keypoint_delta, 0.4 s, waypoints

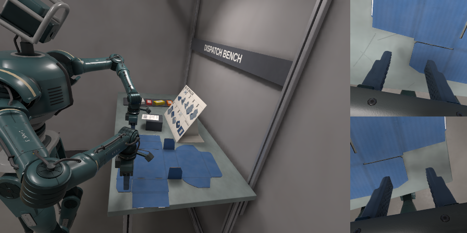R -118 580 586, 1 100 -3, 15 -3 -99, 50. L -173 580 986, 1 100 2, 13 2 -99, 50. Base. Camera 648, 6 41 91, 99 -14 0

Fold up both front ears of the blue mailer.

R499533464497501499497501499 L489533534497501499497501499 B500500500
